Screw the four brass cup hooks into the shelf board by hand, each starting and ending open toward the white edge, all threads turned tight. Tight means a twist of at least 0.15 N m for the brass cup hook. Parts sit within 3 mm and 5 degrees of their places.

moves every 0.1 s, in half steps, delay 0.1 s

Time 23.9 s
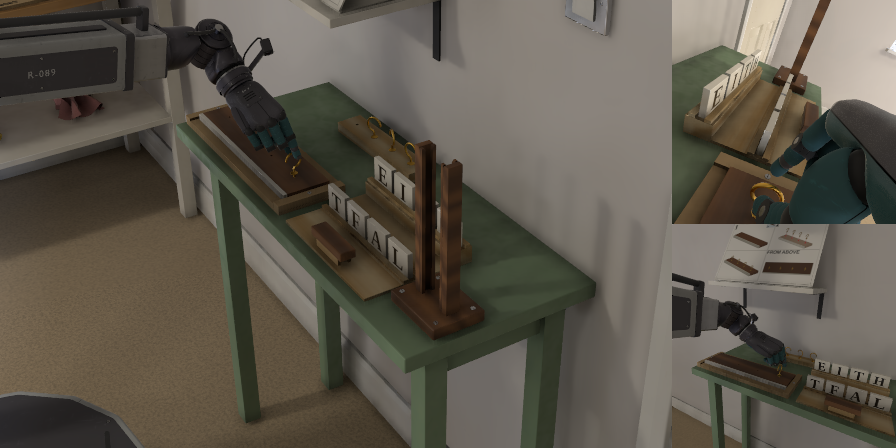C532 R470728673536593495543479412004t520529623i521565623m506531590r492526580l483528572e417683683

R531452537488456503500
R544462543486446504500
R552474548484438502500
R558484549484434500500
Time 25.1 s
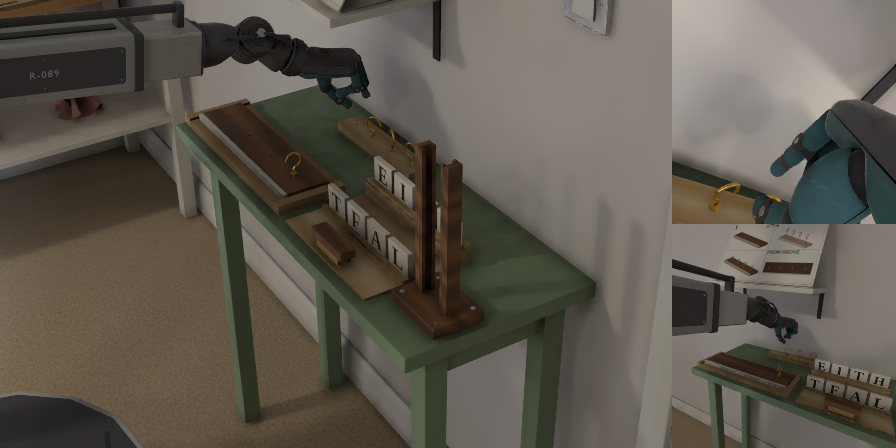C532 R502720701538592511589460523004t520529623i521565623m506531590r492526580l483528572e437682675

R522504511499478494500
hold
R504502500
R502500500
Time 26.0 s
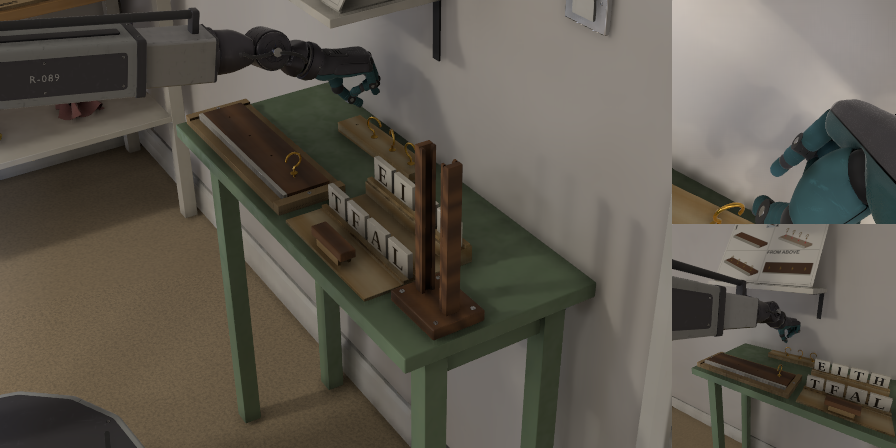C532 R505721703538591517584458535004t520529623i521565623m506531590r492526580l483528572e442683671

R506502487506468503500
R508500487509462505500
R510498487509458505500
R509498489506462503500
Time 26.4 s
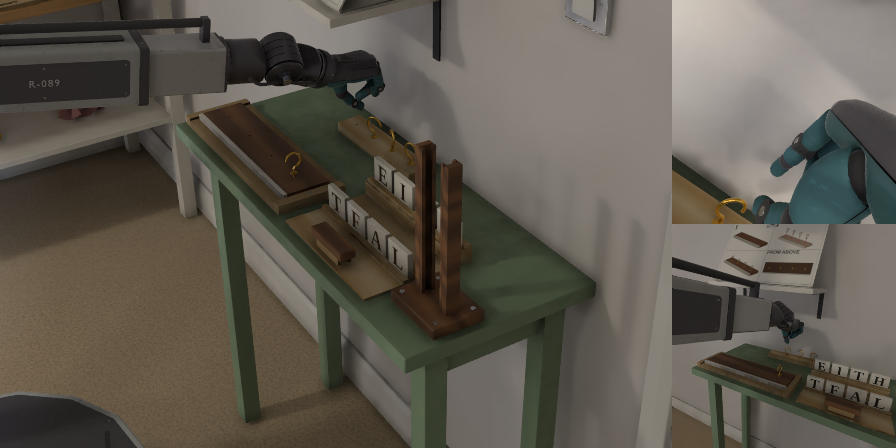C532 R506721701530591529574458553004t520529623i521565623m506531590r492526580l483528572e450684660

R507498493506472503500
R503500496504484503500
hold
R502500498
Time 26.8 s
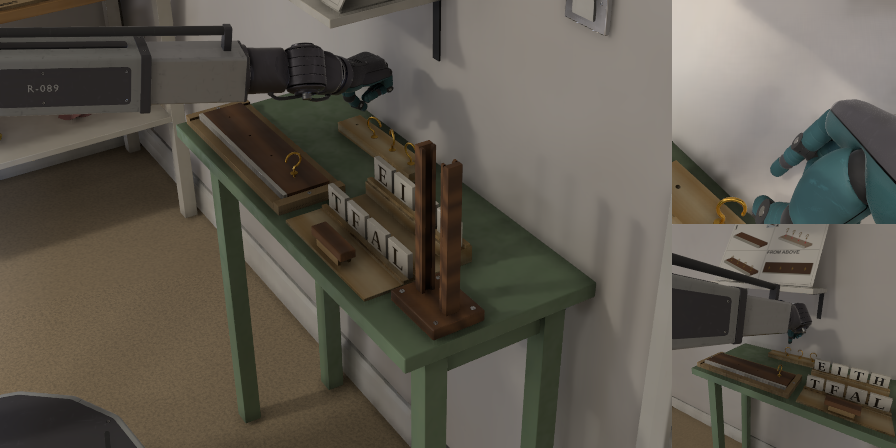C532 R506721700523590537565458563004t520529623i521565623m506531590r492526580l483528572e456684656

hold
R502500498500498500500
R502506500
R505518505
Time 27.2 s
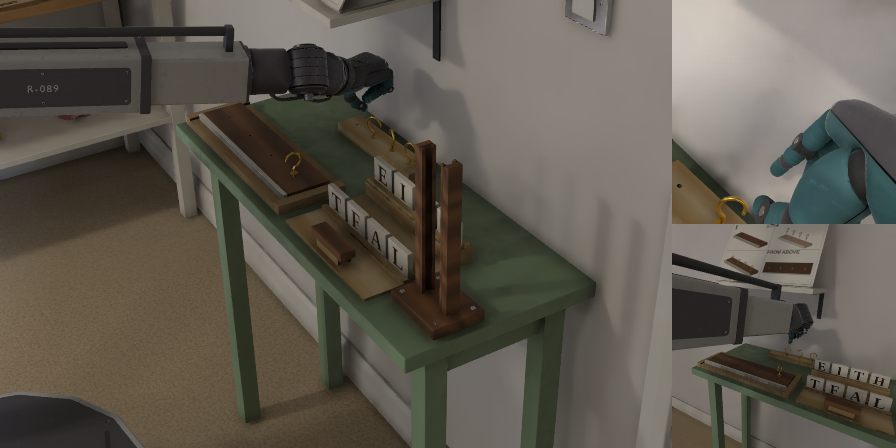C532 R507722700523590537564458564004t520529623i521565623m506531590r492526580l483528572e456684655

R507536511
R510552515
R512554517
R512548517
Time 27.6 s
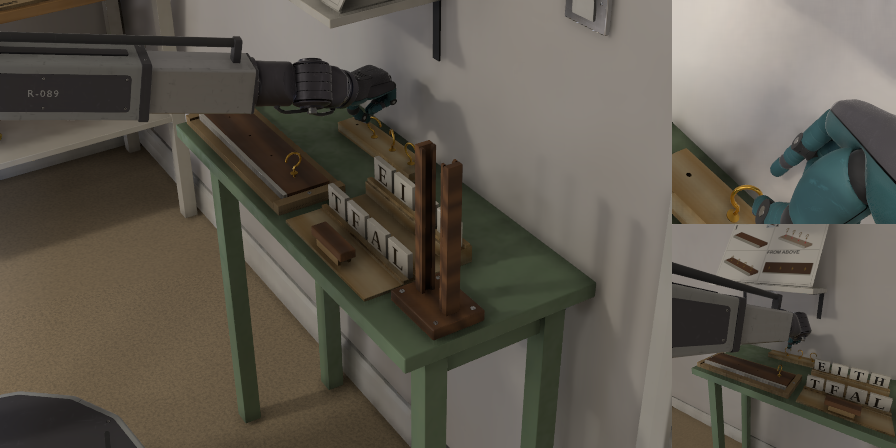C532 R508731704522590537564458564004t520529623i521565623m506531590r492526580l483528572e459693658

R510534513
R505522507
R502510504
hold
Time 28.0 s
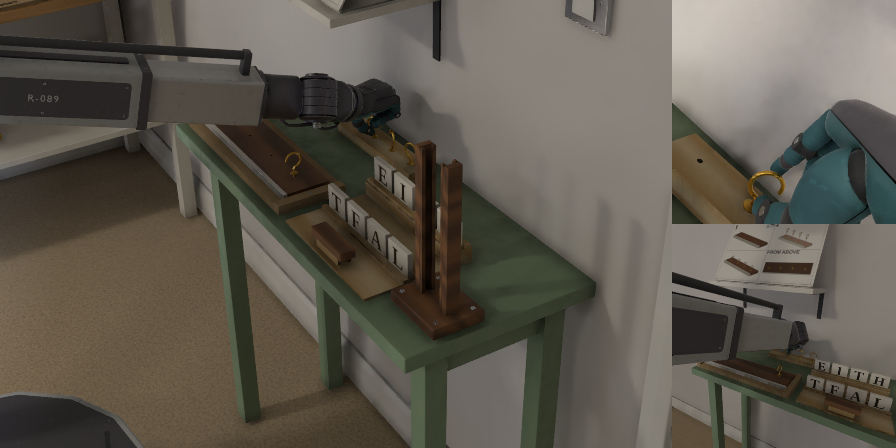C532 R510737706523590537564458564004t520529623i521565623m506531590r492526580l483528572e460697660

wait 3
Rt499510500i500494499
Rt500514498i500487497
hold
Ri500492498
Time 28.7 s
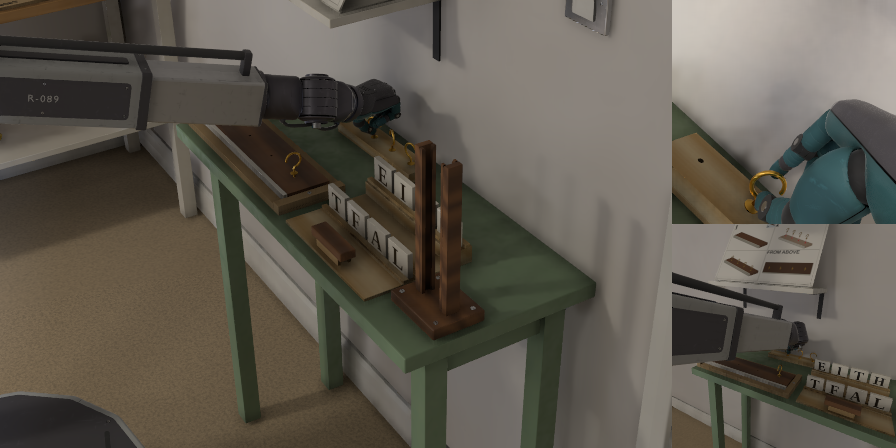C532 R510737706523590537564458564000t520539622i521557622m506531591r492526580l483528572e460697660

hold
hold
hold
hold
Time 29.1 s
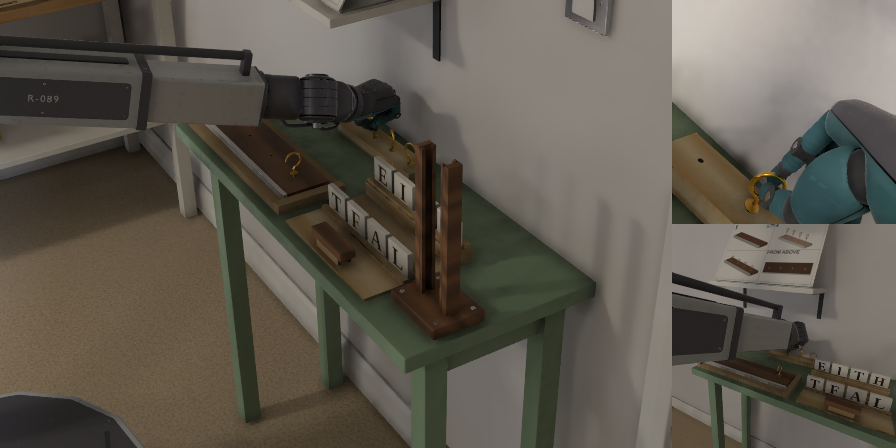C532 R510737706523590537564458564000t521541622i521554621m506531591r492526580l483528572e460697660

hold
R500500498
R498498496
R498494498
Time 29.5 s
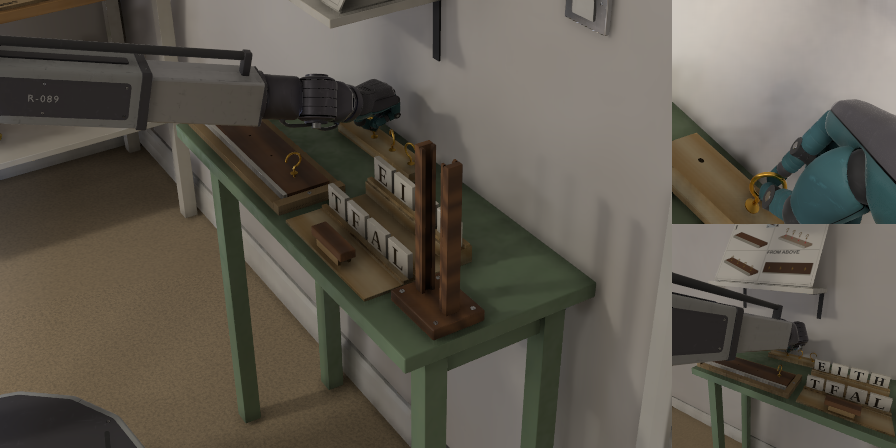C532 R509736705523590537564458564000t520541622i521554621m506531591r492526580l483528572e460697660

R500490500
R502488500
R502484498
R502482498
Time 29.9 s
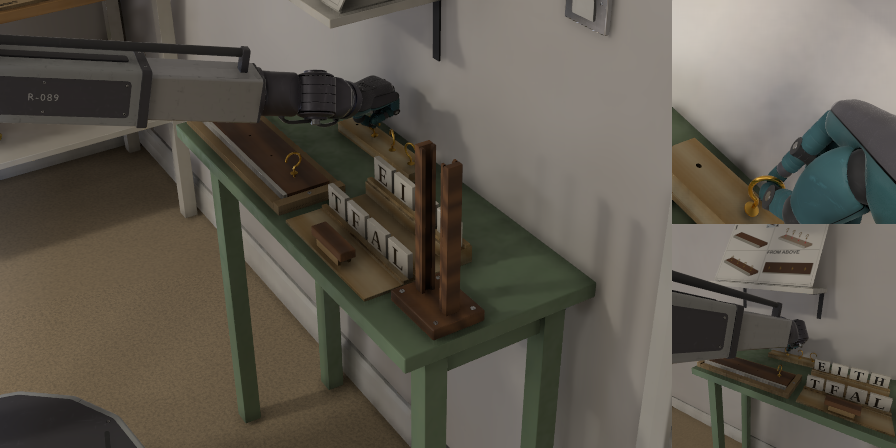C532 R509734706523590537564458564000t521541622i521553621m506531591r492526580l483528572e460695660

R500484498
hold
R502496500
hold
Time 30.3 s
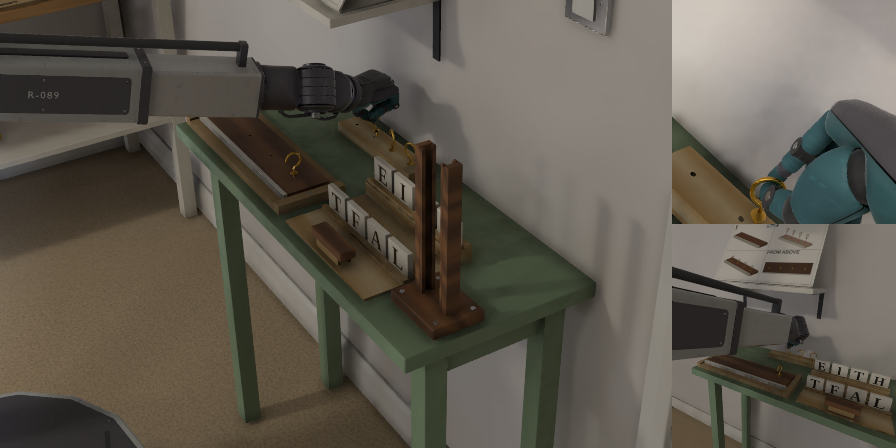C532 R509732706523590537564458564000t521541622i521553621m506531591r492526580l483528572e460693660

hold
hold
hold
hold
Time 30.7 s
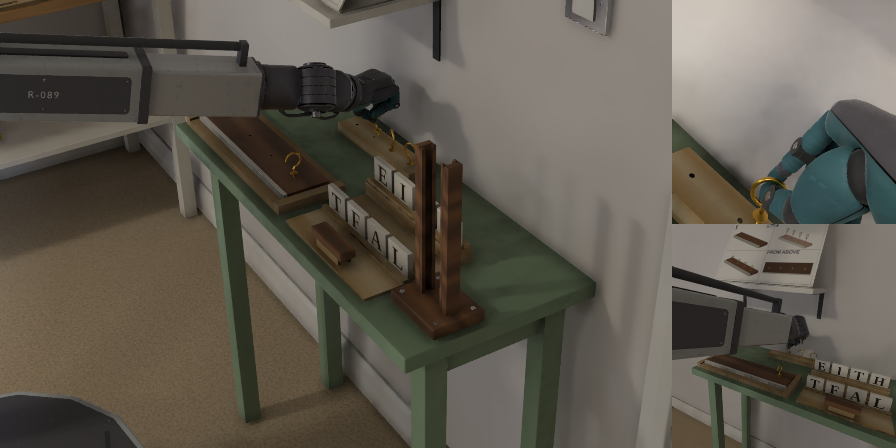C532 R509732706523590537564458564000t521541622i521553621m506531591r492526580l483528572e460693660

hold
hold
R500500498
hold
